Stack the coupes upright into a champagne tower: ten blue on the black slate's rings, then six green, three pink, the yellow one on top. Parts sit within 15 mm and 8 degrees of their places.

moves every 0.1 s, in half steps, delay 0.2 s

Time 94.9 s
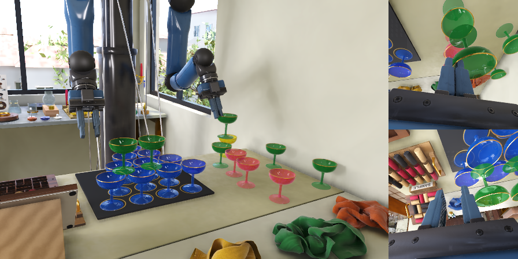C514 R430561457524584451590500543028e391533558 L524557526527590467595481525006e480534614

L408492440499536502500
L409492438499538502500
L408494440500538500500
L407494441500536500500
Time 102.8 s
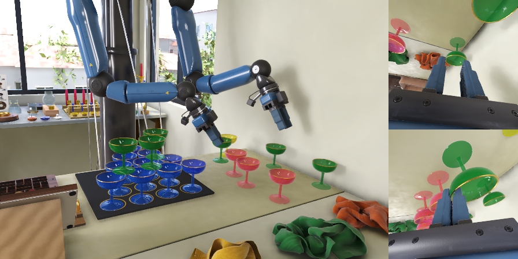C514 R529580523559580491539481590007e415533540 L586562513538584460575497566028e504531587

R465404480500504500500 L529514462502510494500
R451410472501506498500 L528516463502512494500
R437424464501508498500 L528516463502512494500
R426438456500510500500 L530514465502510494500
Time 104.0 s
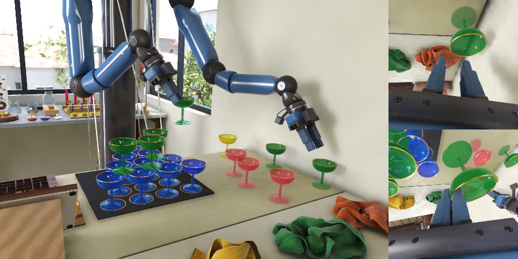C514 R488539496556580481554481582007e397535542 L605573489539581456587483546028e523519569

R414480434500518500500 L504500495501500498500
R410486436500520500500
R405498443500524500500
R403508449499528502500
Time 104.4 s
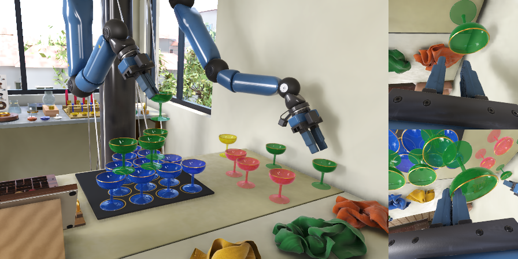C514 R472534483555580477561480576007e395535544 L607573487540581456588481544028e525517567

R412524458499532502500
R426540469500536500500
R449554481500538500500
R470562490500538500500
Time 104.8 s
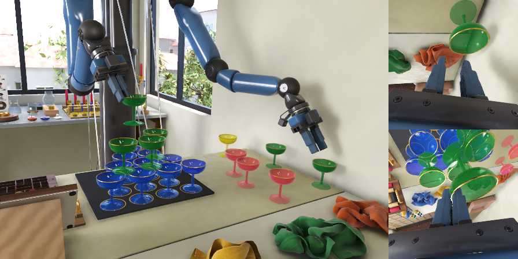C514 R450537471547580464578481560007e392534550 L607573487540581456588481544028e525517567

R490560497500532500500
R502550504500524500500
R506536505500516500500
R506522502500510500500
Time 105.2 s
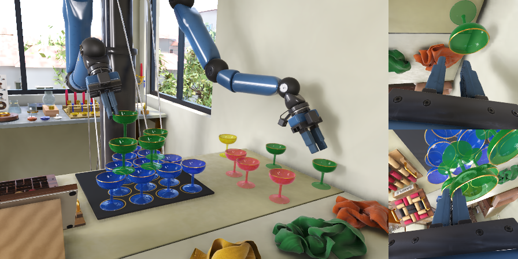C514 R444550469537581453590481538007e386532560 L607573487540581456588481544028e525517567

hold
hold
R499498502
hold
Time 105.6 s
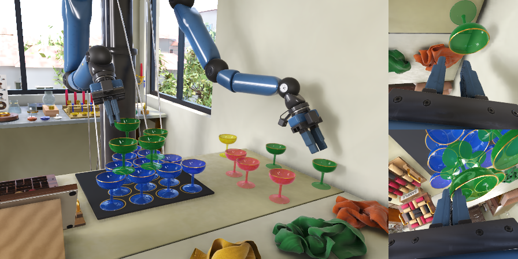C514 R445554469533581451593481532007e383532562 L607573487540581456588481544028e525517567

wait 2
R505508496 L503514500
R509518494 L505528496
R511528496 L504542495498502499500
R510534497498500499500 L502548497
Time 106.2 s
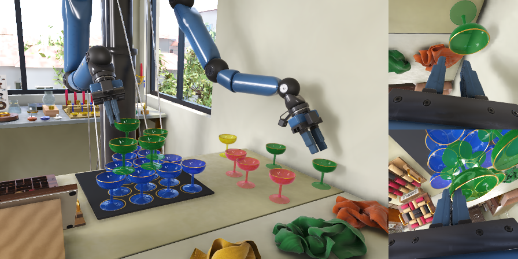C514 R445554469533581451593481532007e384532561 L607574487540581456588481544028e525516566

R504532498 L500542500500500500500
R500524500500500500521 L500530500500500500472
R500512500 L500516500
R500504500 L499508502
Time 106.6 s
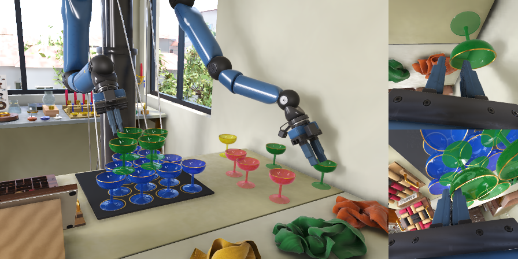C514 R448562468534580451593481532007e383532562 L607584486540580456588481544028e528514564

hold
hold
hold
hold
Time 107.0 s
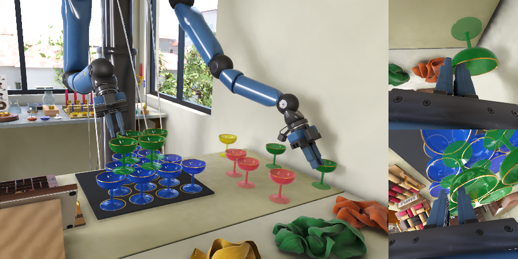C514 R448564468533580451593481532026e383532562 L607587486540580455588481544008e529513563

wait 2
R500494500 L500488500
R500488500 L500476500
R499480502 L490458503500502500500
R499472502 L475444506500504500500
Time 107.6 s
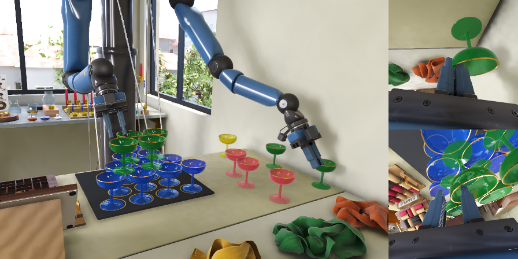C514 R448564468533580451593481532028e383532562 L607587486540580455588481544007e528513564

R498460496 L447436510498510499500
R494454491499500502500 L423438515498516499500
R491456483499498504500 L409448516500520500500
R488458476498496506500 L402456516500522500500
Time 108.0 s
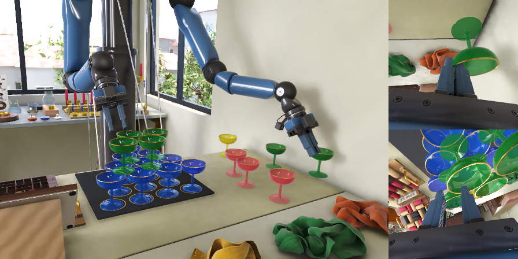C514 R448557468533580451593481532028e384532560 L601575487538580454590481540007e521520569

R487460470500498507500 L398464518500522500500
R489462469500498507500 L395470518500524500500
R487462467498496506500 L395474518500524500500
R484464468498496506500 L395476518500524500500
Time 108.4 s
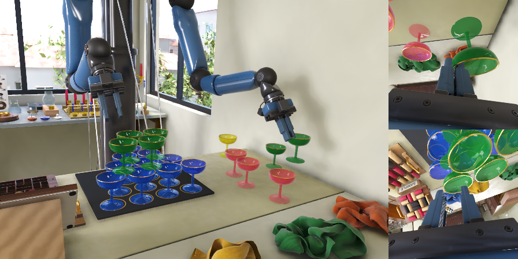C514 R445548463531581450593485534028e389534554 L580565491530580449595481526007e508528579

R484466465500496507500 L393478519500524500500
R485468463500496507500 L393482519500524500500
R485468463498496506500 L393484519498524499500
R484470462498496506500 L393486519498524499500
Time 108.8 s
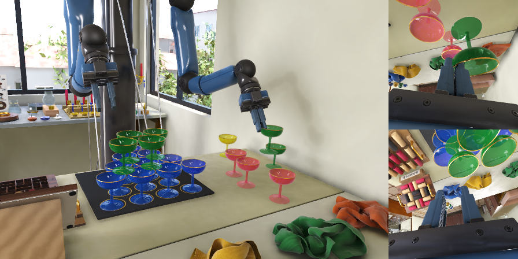C514 R442540455529582451592490537028e395535545 L557560496521580444598481509007e497533589

R484470462500496507500 L391488520500526500500
R485470463500494507500 L391490520500526500500
R487474467498496506500 L391492520500524500500
R489480474498498506500 L391490520500524500500
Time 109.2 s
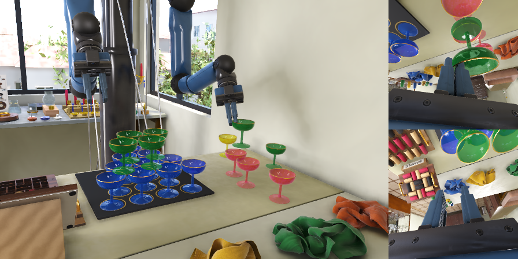C514 R439533447526583451591495540028e400534534 L533556500511580441598480491007e488534599

R492486484499498504500 L391490520499524502500
R497492490 L391488520499524502500
L391486520500526500500
L391486520500526500500
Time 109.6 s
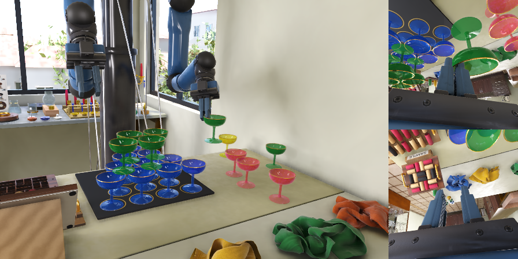C514 R436529441524584451590499543028e402533526 L509554505500580440594480474007e483534610

L391486520500524500500
L389486516500526500500
L390490509499528502500
L389494501499530502500
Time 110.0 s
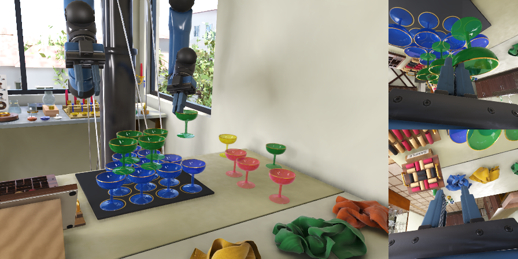C514 R436528441524584451590499543028e402533525 L486551509489580441588480457007e483533618

L390500489500532500500
L397508477500534500500
L418516465500532500500
L442518463500526500500
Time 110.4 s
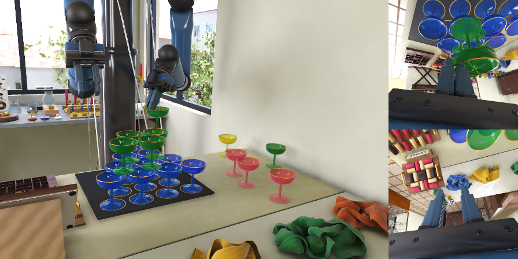C514 R436528441524584451590499543028e402533525 L461550510477580445576480439007e487534615

L466516472499518502500
L482510481499510502500
L492504491
R499498502
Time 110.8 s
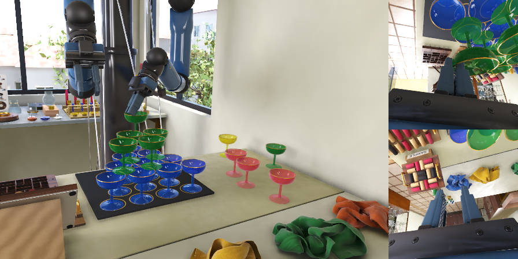C514 R436528440524584451590499543028e402533525 L449553503467581451564481426007e485535605

hold
hold
L502508494
L506518489
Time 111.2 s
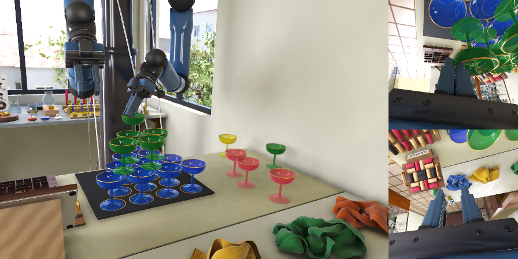C514 R436528441524584451590499543028e402533525 L447554502465580451562481424007e485535603

L507528488
L506532489
L504530495
L501524498500500500521
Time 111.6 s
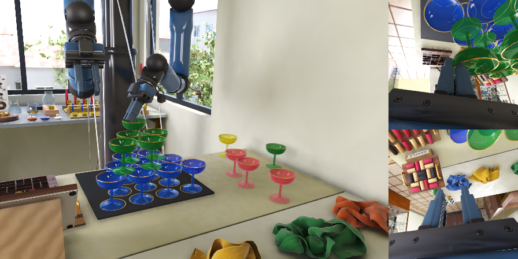C514 R436528441524584451590499543028e402533525 L448559499465580452562481424007e485535603

L500514500
L500504500
hold
hold
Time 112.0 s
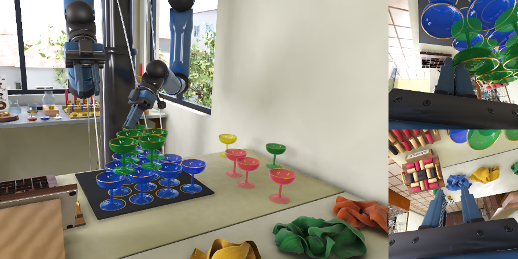C514 R436528441524584451590499543028e402533525 L448564499465580451562481424008e485535604

hold
hold
hold
L500490500
L502476501
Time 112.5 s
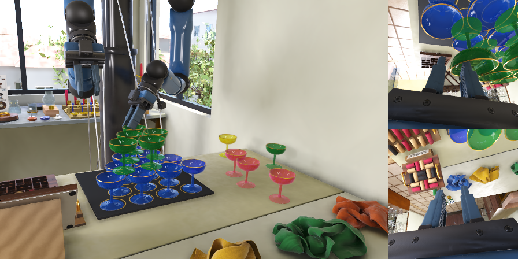C514 R436528441524584451590499543028e402533525 L448564499465580451562481424028e485535604

L503458502
L510444503500496500500
L534440508502482501500
L558446517505470504500
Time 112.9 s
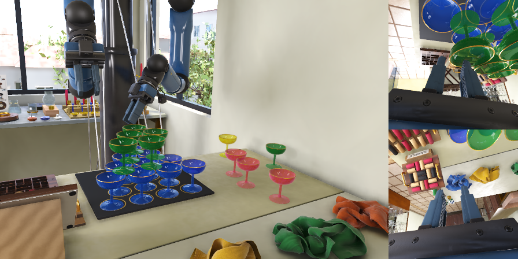C514 R436528441524584451590499543028e402533525 L449557499465580451562481424028e485535603

L570462523506464505500
L573476523504464505500
L573486520504464505500
L573494520504462505500
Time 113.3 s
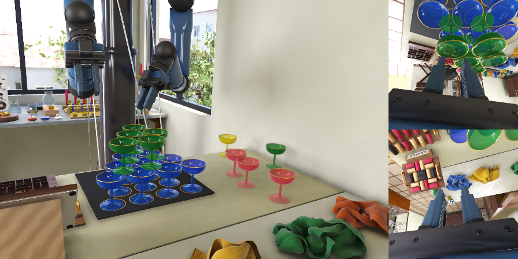C514 R436528441524584451590499543028e402533525 L462547503475581447578485440028e485535605

L571500522504462505500
L573502523502464504500
L573504523502464504500
L571506522501464506500
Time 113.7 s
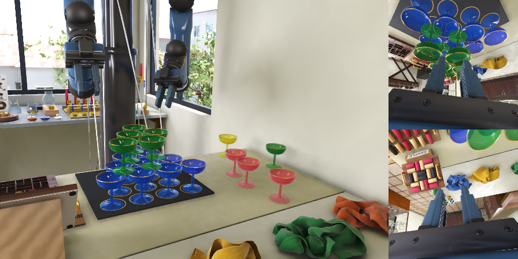C514 R436528441524584451590499543028e402533525 L478546508487581443593490464028e485534612

L571510522501462506500
L574512521502462504500
L574514521502464504500
L573516523499464504500
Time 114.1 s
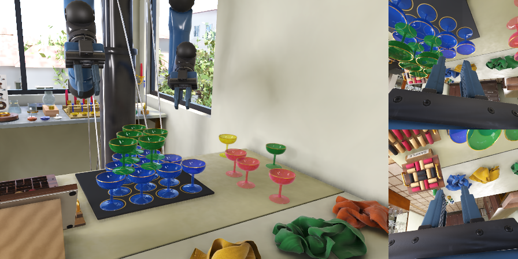C514 R436528441524584451590499543028e402533525 L494548513499582442599495491028e483533618

L572520525499462504500
L573522523499462504500
L573524523499464504500
L571524522499464504500
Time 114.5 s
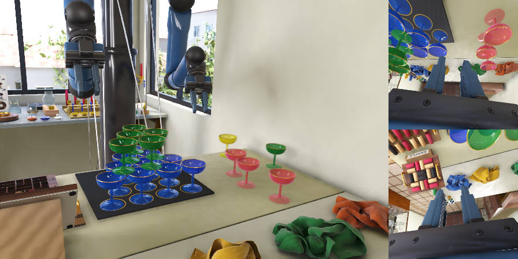C514 R436528441524584451590499543028e402533525 L511552518512582444598499520028e479533621

L573524523498462503500
L573524523498462503500
L573526523498464503500
L573524523499464502500
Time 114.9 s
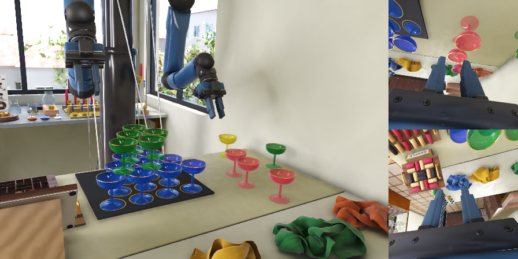C514 R436528441524584451590499543028e402533525 L527557523525582448588503547028e476532621

L572522525499462502500
L573520523498462503500
L573518523498462503500
L572518525496464502500
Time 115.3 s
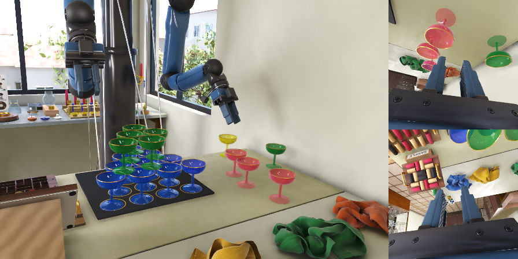C514 R436528441524584451590499543028e402533525 L543563528537582455572506569028e475533618

L572518525496464502500
L572518525496462502500
L573516523496462502500
L570516523493464502500
